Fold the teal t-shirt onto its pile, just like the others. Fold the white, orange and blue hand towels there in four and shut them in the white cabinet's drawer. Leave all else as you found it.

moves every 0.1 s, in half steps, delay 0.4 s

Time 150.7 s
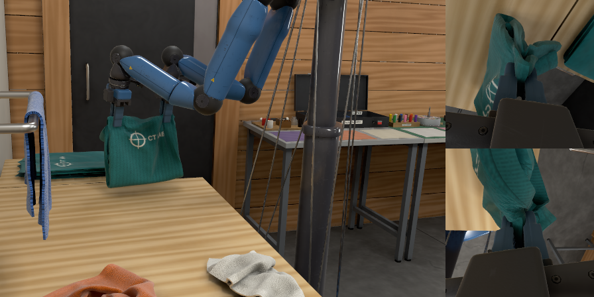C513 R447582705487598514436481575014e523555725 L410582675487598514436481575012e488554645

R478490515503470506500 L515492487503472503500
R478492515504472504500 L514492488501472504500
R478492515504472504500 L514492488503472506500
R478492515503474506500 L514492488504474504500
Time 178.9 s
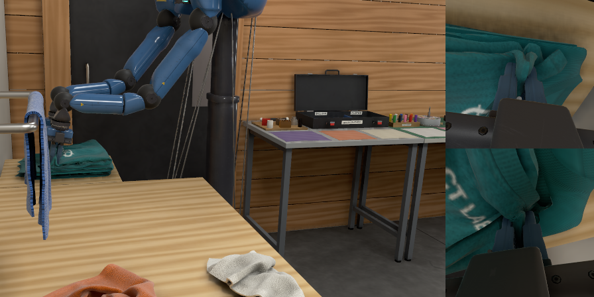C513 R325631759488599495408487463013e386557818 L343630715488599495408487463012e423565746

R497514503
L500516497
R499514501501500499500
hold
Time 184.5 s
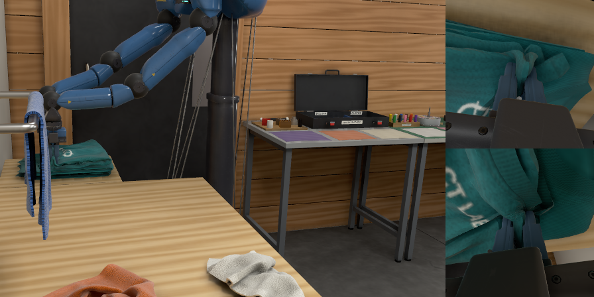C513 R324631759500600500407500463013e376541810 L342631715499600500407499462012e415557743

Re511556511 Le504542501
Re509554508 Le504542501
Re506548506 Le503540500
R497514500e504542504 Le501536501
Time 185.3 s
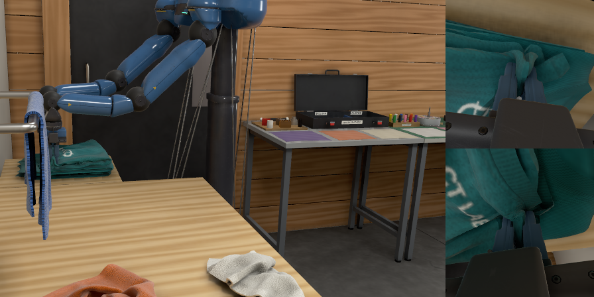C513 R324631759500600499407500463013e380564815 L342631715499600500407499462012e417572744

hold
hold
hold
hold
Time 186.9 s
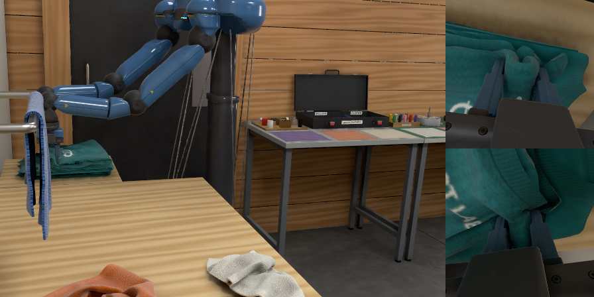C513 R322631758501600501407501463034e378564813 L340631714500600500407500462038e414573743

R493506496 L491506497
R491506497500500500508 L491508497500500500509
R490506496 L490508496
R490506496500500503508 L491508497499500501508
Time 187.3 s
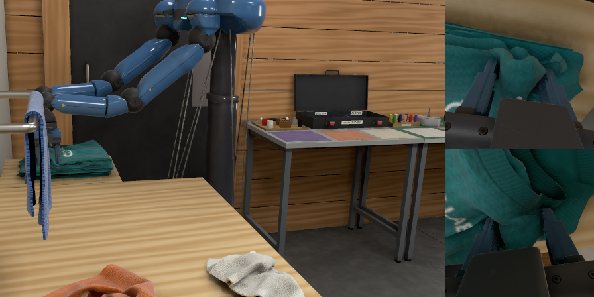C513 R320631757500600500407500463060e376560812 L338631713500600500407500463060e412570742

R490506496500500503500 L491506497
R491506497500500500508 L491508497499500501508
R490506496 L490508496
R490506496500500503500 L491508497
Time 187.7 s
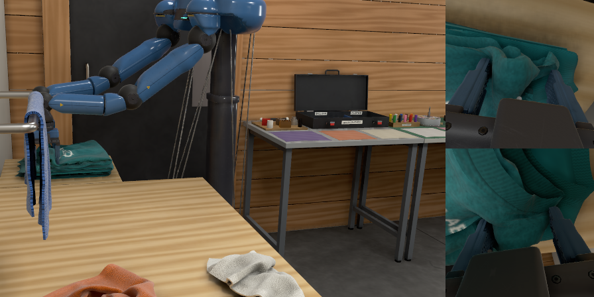C513 R318631757501600500407501463076e374555810 L336631712500600500407500462077e410567741

L491508497
L491506497
hold
L493508499
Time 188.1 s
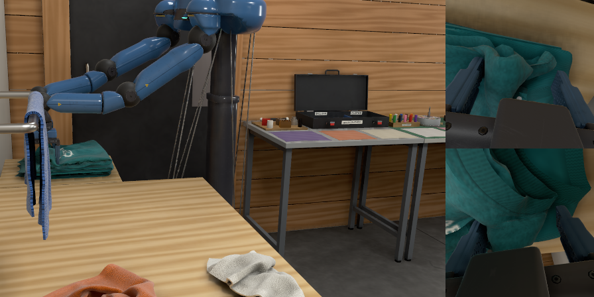C513 R317632756501600500407501463086e371548808 L334631711500600500407500462086e408565740

hold
hold
Re493476493
hold
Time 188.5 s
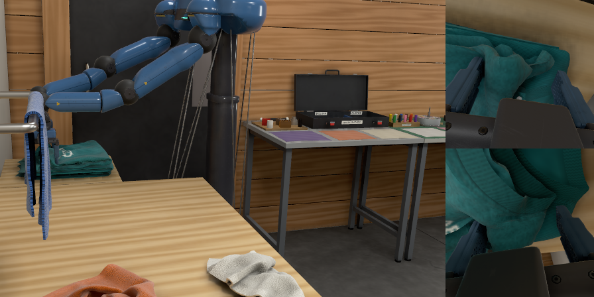C513 R316631756501600500407501463086e370546807 L334631711501600500407501462087e407563740

hold
hold
hold
hold
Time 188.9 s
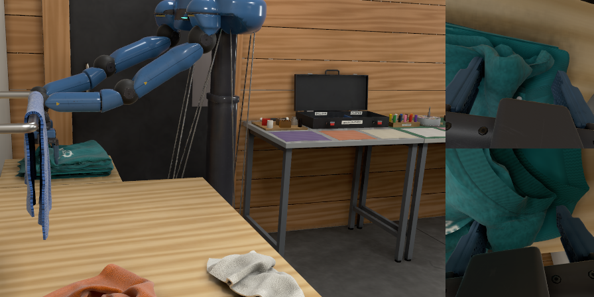C513 R316631756501600500407501463086e369542806 L333631711501600500407501462087e407563740

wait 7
R496504499 L496506499
R496494499e500494500 L496498499e503496503
R494480497e501482501 L496482499e503480503
R496466499e500464500 L497466500e503468503
R499452501e497444497 L499454501e503462503
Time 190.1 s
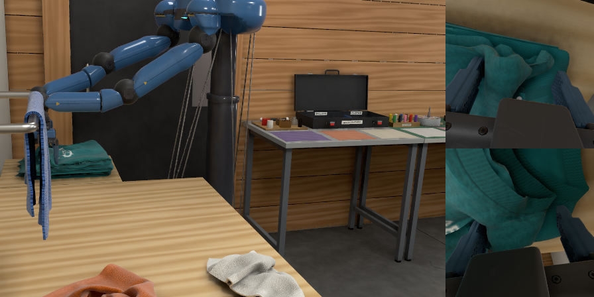C513 R316631756501600501407501463086e369542806 L333631711501600500407501462087e407563740

R501442501e489406489 L500444503e501458501
R503446500e490416490 L501446501e501458501
R501452499e497446497 L503454500e500458500
R500460500e500460500 L500460500e500458500
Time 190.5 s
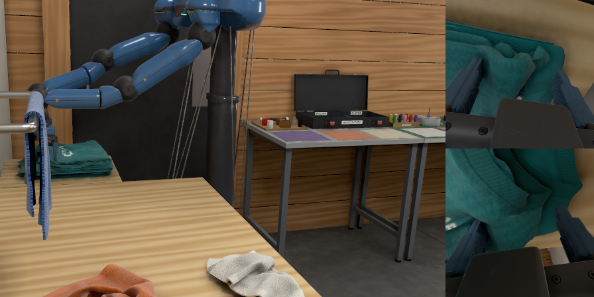C513 R315626756500600501407501463085e369534806 L333625711500600500407500462086e407556740

R499460501e500462500 L499460499e499458499
R500460500e501462501 L500460500e499456499
R501460501e504474504 L501460501e499456499
R501466501e510502510 L501464501e497454500
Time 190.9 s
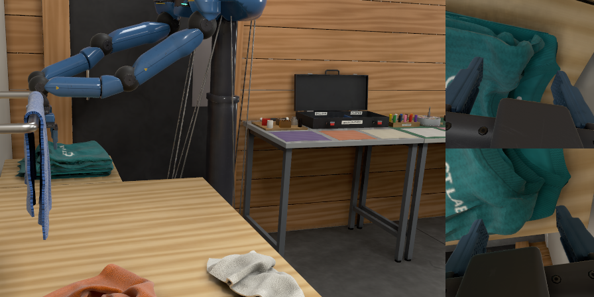C513 R316614756500600500407500463085e368519805 L333614711499600500407499462086e407547740

R501476501e510510510 L501476501e497464500
Re504504504 Le499486499
hold
hold
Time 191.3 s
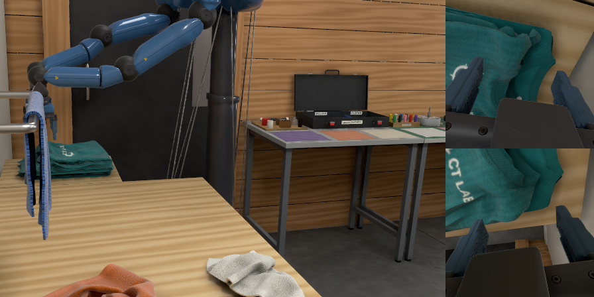C513 R315605756500600500407500463085e369514806 L333605711500600500407499462086e407537740

hold
hold
R503500500499500501491e516550512 L506498503499500501490
R509500503497500503500e534596528 L511498505
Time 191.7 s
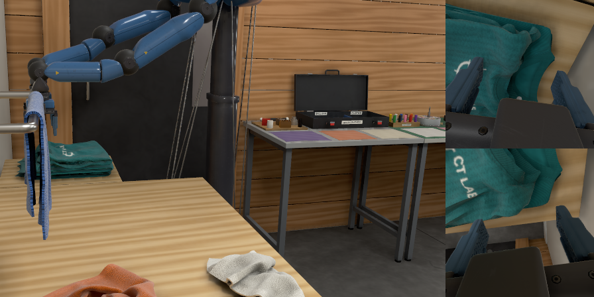C513 R316604756500600500407500463085e370514807 L333603711499600500407499462086e407535740

R514500508499500504500e536592529 L513498507499502504500
R514498508499500504500e529562522 L511498505499502504500
R517498508499500504500 L514500508499500504500
R521498510497498509500 L520498511497500509500
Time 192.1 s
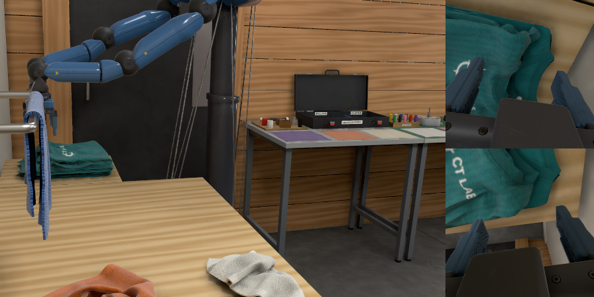C513 R315603756499600500407499463085e371518808 L333603711499600499407499462086e408536740

R526500514496498510500 L529500514496500510500
R527500515496500510500 L530498515497500509500
R523498511496500507500 L523498511497500506500
L511498505
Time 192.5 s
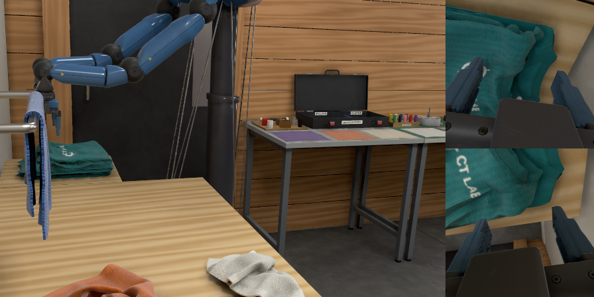C513 R318603757496600498407496463076e378535813 L336603713496600498407496463086e413543742

R501500501 L501500501
L497502497500500500500
L499502499
hold
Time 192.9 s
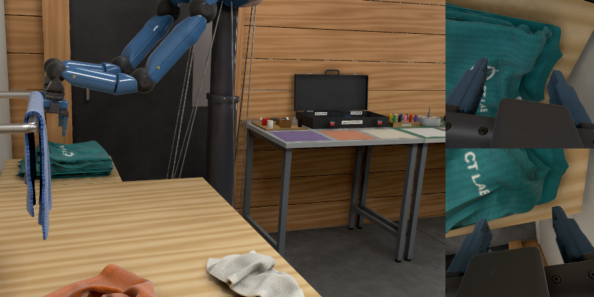C513 R324603760489599495408488463076e387548820 L342603716489599495408488463076e423553747

hold
hold
hold
R500504500 L500502500
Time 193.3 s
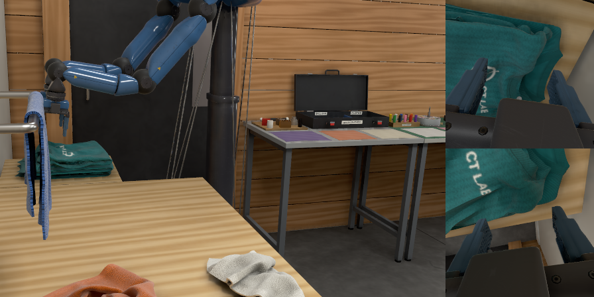C513 R324603760489599495408488463076e387548820 L342603715489599495408488463076e423553747

R499516499e499514499 L500514500e500514500
R500530500e499532499 L500532500e500532500
R500542500e500542500 L500544500e500542500
R500550500e500542500 L500550500e500542500
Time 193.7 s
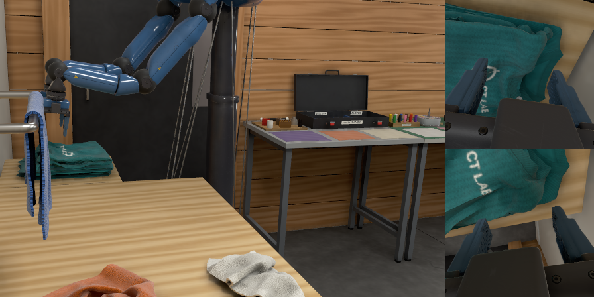C513 R324603760489599495408488463076e387548820 L342603716489599495408488463076e423553747

R500546500e500540500 L500546500e500540500
R500540500e500538500 L500540500e500540500
R500538500e500540500 L500538500e500540500
R501534501e500540500 L500534500e500540500
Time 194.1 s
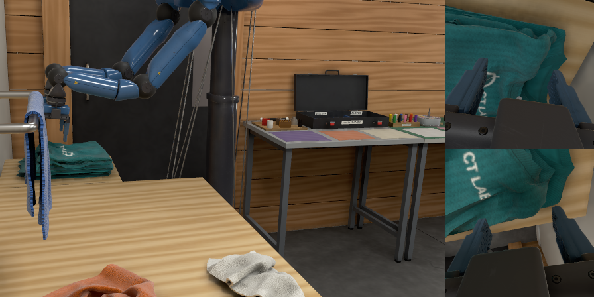C513 R324610760489599495408488463076e387553820 L342610716489599495408488463076e423559747

R501522501e500536500 L500520500e499536499
L500506500
hold
hold
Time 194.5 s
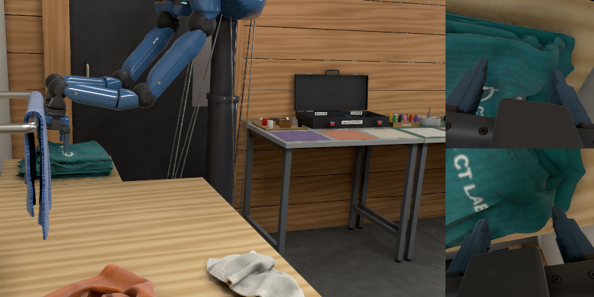C513 R324621760489599495408488463076e387564820 L342621716489599495408488463076e423570747

hold
R500500500
hold
hold
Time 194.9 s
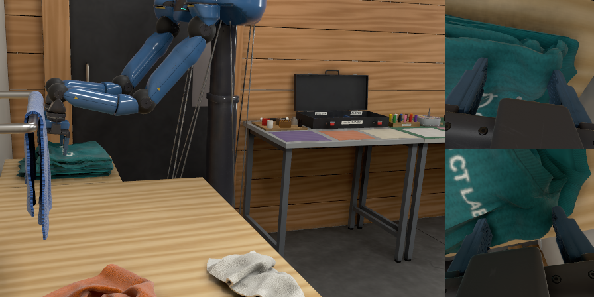C513 R324622760489599495408488463076e387567820 L342622715489599495408488463076e423572746

R500510500 L501510501
R500518500 L501518501
R500522500501500501500 L501522501
R500520500 L503522500
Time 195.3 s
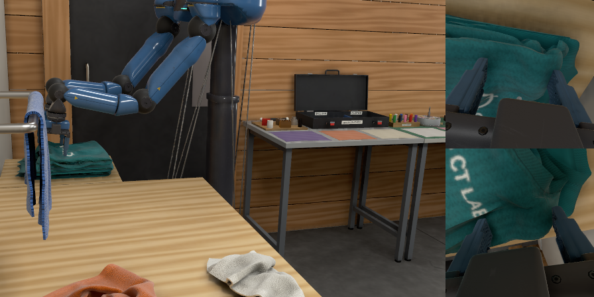C513 R324623760489599495408488463076e387567820 L342623716489599495408488463076e423572746

R500512500 L501514499
R500504500500500500497 L500504500
R500500500500500500490
R500498500500500500497
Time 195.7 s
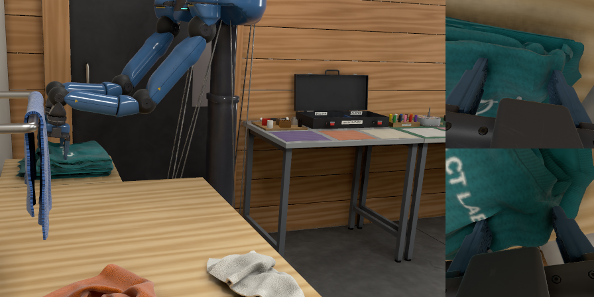C513 R324627760489599496408488463076e387567820 L342627716489599495408488463076e423573747

R500498500500500500504
R500500500
hold
hold
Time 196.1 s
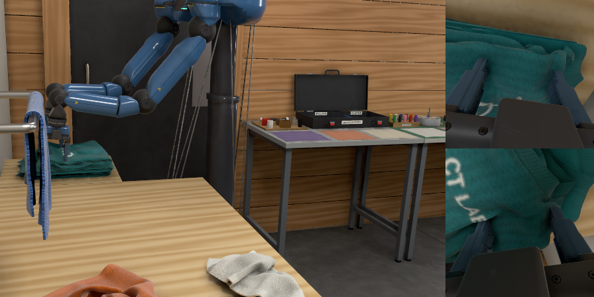C513 R324628760489599496408488463067e387566819 L342628716489599495408488463076e423573747

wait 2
R500502500 L500502500
R500506500 L500506500
R500508500 L500508500
R500508500 L500508500
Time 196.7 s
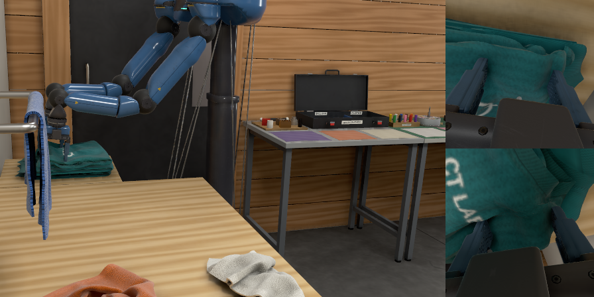C513 R324628760489599496408488463075e387566819 L342628716489599495408488463076e423573747

R500508500 L500506500
R500506500 L500506500
R500504500 L500506500
R499504501500500500490 L500504500501500501490
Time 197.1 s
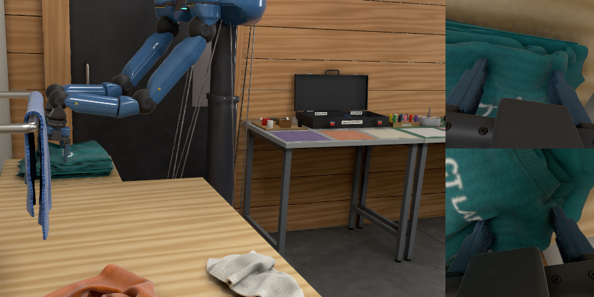C513 R324629760489599496408488463075e387566819 L342629716489599495408488463076e423573747

R499504501500500500490 L500504500501500501490
R500506500500500500490 L500506500500500500490
L499506499
R500506500 L497506500
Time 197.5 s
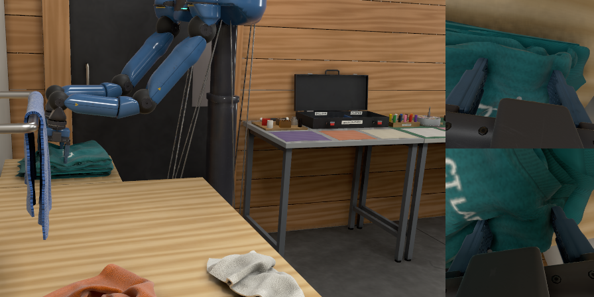C513 R324630760489599496408488463075e386566819 L342630716489599496408488463076e423573747

L497506500
R496506499500500500493 L497506500500500500492
L496508499
R497508500
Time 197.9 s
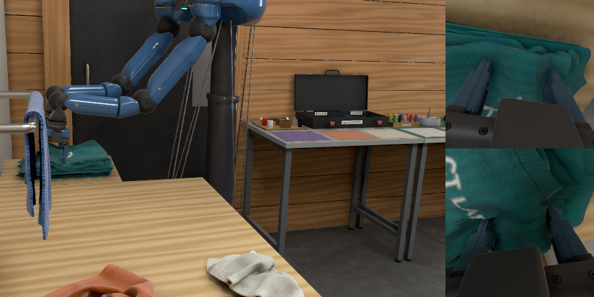C513 R324631760489599496408488463066e386566819 L342630716489599496408488463066e423572746

R497508500499500501504
L496508499
R496508499
R496510499501502501490 L496508499499500501490
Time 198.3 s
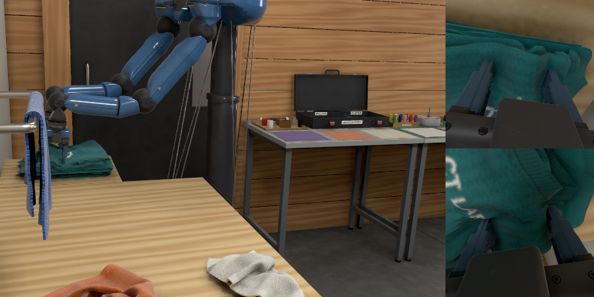C513 R324631760490599496408489463060e386565819 L342631716489599496408489463059e423572746

R496510499501502501490 L496508499499500501490
hold
L496510499
R496508499
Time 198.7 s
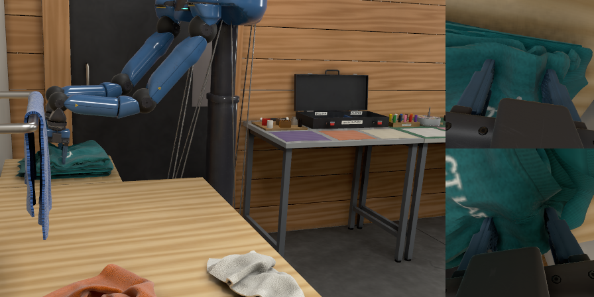C513 R324631760489599495408488463061e386566819 L342631716489599496408489463053e422572746

L494510497
R496508499499500501490 L494510497501500501492
R496510499499500501490
R496510499500500500490 L496512499499500501500
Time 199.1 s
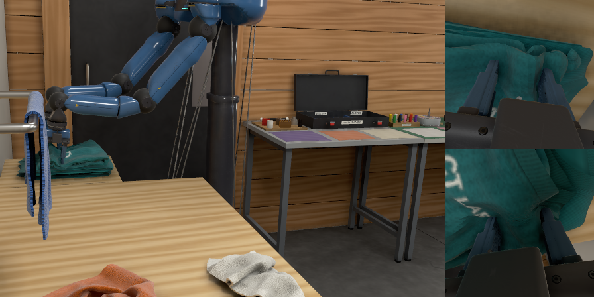C513 R324631760489599496408489463052e386565819 L342631716489599496408488463051e423572746

L496510499
hold
R496510499500500503500
R496510499500500503492 L496512499500500500490
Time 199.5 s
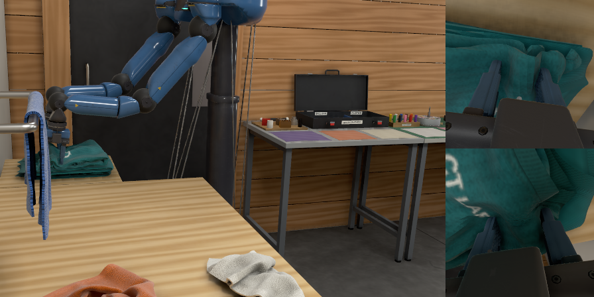C513 R324631760490599496408489463051e386565819 L342631716489599496408488463044e423572746

L496510499500500500490
L494510497499500501490
hold
R497510500500500500490 L497512497500500500490
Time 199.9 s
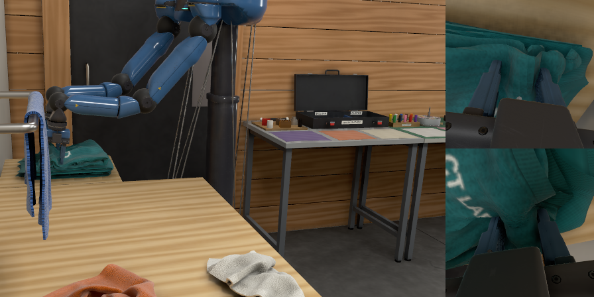C513 R324631760489599496408488463036e386565819 L342631716489599496408489464044e422572746

R497510500500500500490
R497510500500500500490 L497512497500498500490
R497512500 L499510499
R497512500501500499490 L499510499500500500490
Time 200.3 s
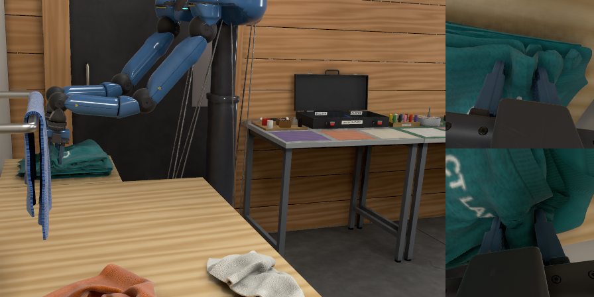C513 R324631760489599496408488463029e386565819 L342631716489599496408488464030e422572746

L499512499500500500490
R499512501500500500491 L499514499500500500490
R499512501500500500491 L500512500500500500490
R500512503503500500491 L500512500500500500491
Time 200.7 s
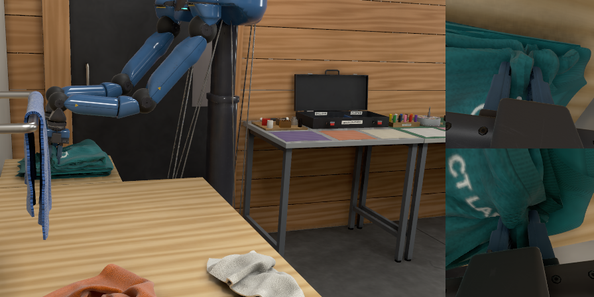C513 R324631760489599495408488463019e386565819 L342631716489599496408488463020e422572746

R500512503503500500491 L500512500501500499491
R499512501501500499491 L500512500501500499492
L500512500500500497492
L501512501500500497493
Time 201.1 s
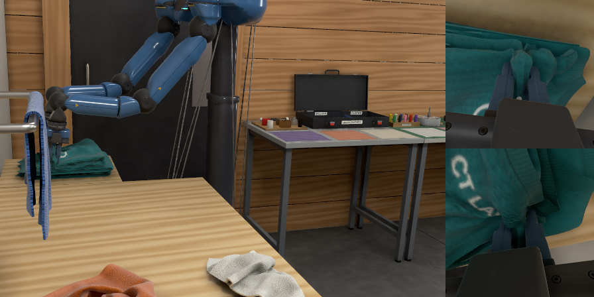C513 R323631760488599495408487463017e386565819 L342631715488599495408487463016e423572746

hold
R500512503
hold
hold
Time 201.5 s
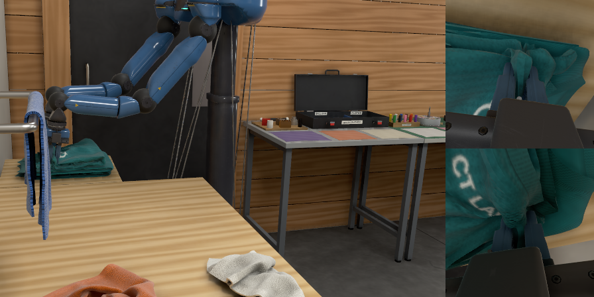C513 R323631760489599495408488463016e386565819 L341631715488599495408487463015e423572746

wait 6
R500500503500500500500 L500502500500500500500
R500488503500500503500 L500490500
R497472503499500504500 L499474501500500503500
R496458501499500504500 L494460500499500507500
R492452500499500507500 L491454497497500509500
R486454495496500510500 L486454495496500510500
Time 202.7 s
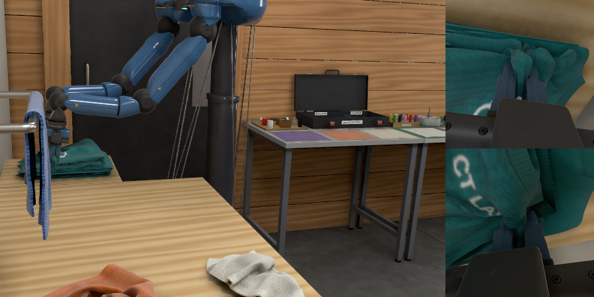C513 R324630760488599495408487463016e386566819 L341630715488599495408487463014e423573747

R477460489493500516500 L476458490495500514500
R467464488493500518500 L466464486493500518500
R462472485492500520500 L460474484492500520500
R456480482492502520500 L456482482492500520500
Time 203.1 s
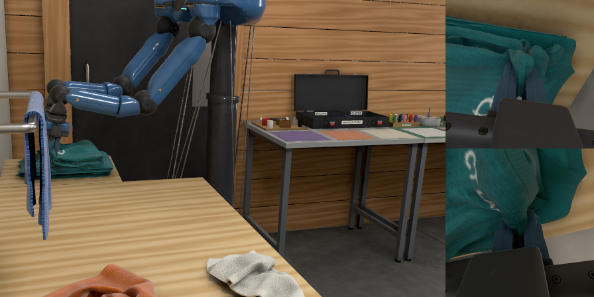C513 R322622760484599494409483463015e388568820 L340623715484599494409483463014e424574747

R454492481495502517500 L456490482493500516500
R453498482495500514500 L454498481495500514500
R453502482495500514500 L452504481495500514500
R453506482495500514500 L453506482495500514500
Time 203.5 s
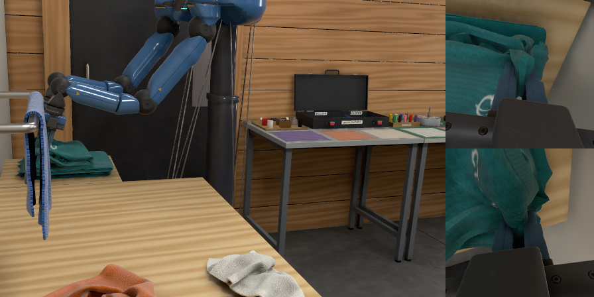C513 R316615757472595489412470464015e388568820 L333615712472595489411470465013e424573747

R462504485495500511500 L463504486495500511500
R476504490496500507500 L476504490497500509500
R489500495 L487500496
L499498499499500501500
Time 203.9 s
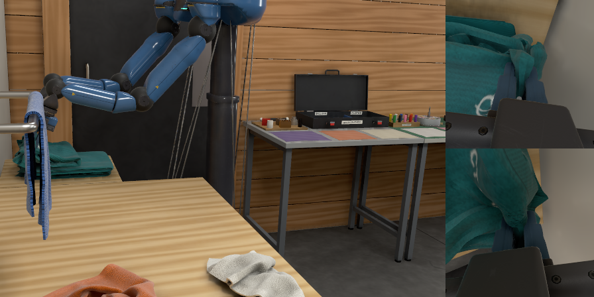C513 R304614752460590485416457467015e384563817 L322614708460591485416458466013e419569745

hold
hold
hold
hold
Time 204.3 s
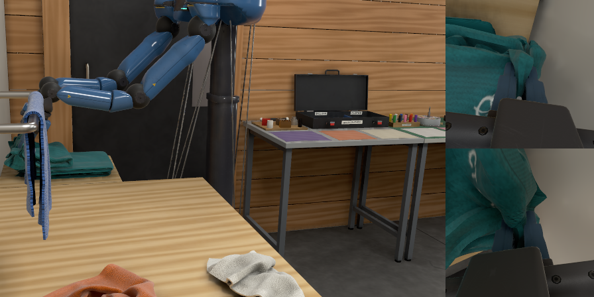C513 R299615750456588483418453468015e382561816 L317615706456588483418453467013e417567744

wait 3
R500498500499500501500
hold
R497506500 L497504500
R493516496 L491514497
R489524495501498499500 L489524495
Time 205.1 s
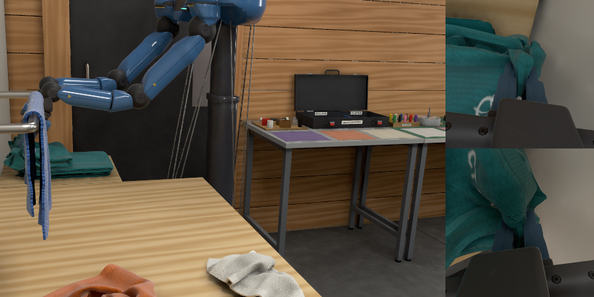C513 R299615750456588483418453468015e382561817 L317615706456588483418453467013e417567744

R489528495 L489528495501500499500
R493530496500500497500 L490528496501500496500
R494528497501500496500 L493528499501500496500
R496522499501500496540 L497522500500500497540
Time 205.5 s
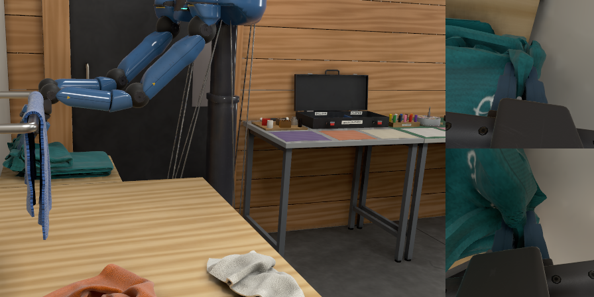C513 R298618750457588483418453467015e380558815 L316618705456588483418453467013e416566744

R500510500501500499540 L500510500501500499540
R500500500500500500540 L501502501500500500540
R500498500500500500540 L503498500500500500540
R501500501500500500540 L501500501500500500536
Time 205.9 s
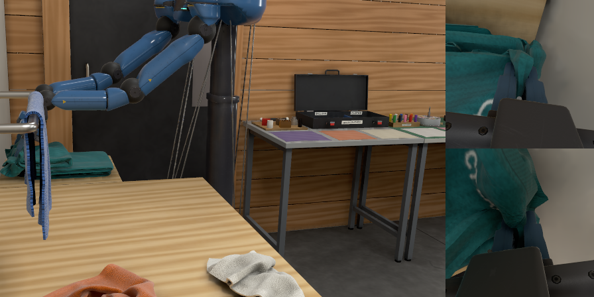C513 R296624749459590484417456466015e376550812 L314624704459590484417456467013e412561742

hold
L500500500
hold
hold
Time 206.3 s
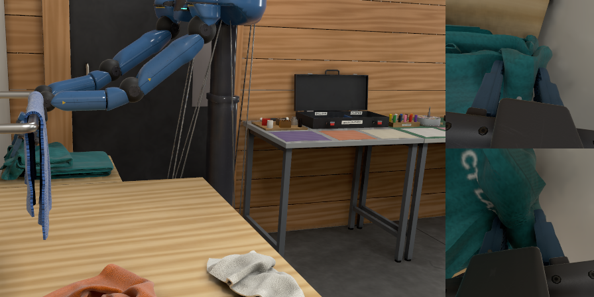C513 R296625749459590484417456466042e375549812 L314625704459590484416456467047e412561742

hold
hold
hold
hold
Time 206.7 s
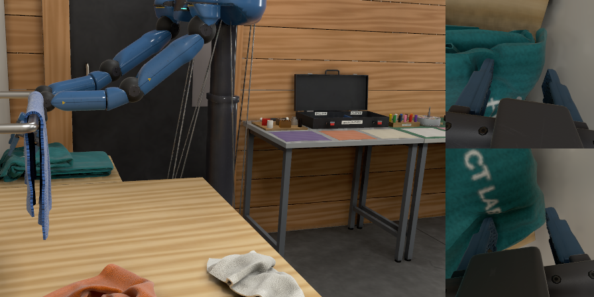C513 R296625749459590484417456466061e376550812 L314625704459590484416456467062e412561742

hold
R504484501 L504486501
R509468503 L510470504
R518456507 L519456510
R527450512 L526448514
R537454519 L536454518
R543460522 L543462522
R548470525 L550470526
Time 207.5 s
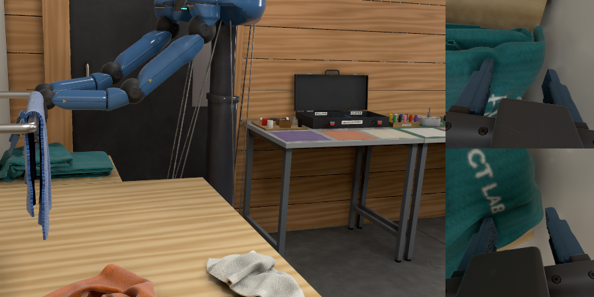C513 R297620749459590484417456466061e379557815 L315620705459590484416456467062e415564743

R554478527 L554478527500498500500
R557488530500500503500 L557488527500498503500
R558494529497500506500 L557494527497500506500
R560502525496500507500 L558502526496500507500
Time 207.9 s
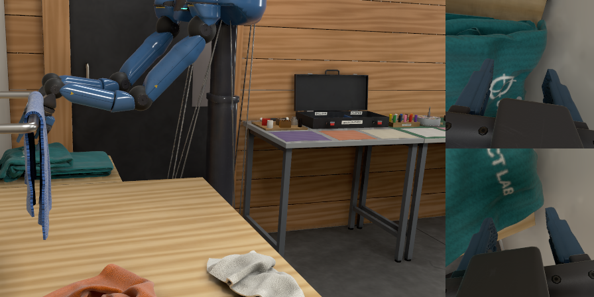C513 R306610754459590483417456466061e387567820 L324611709459590484417456467062e423573747

R558508523496500510500 L560506525496500510500
R558510523497500511500 L560510525496500513500
R558510523497502511500 L557510525496500510500
R548508519496502510500 L546508519496500507500
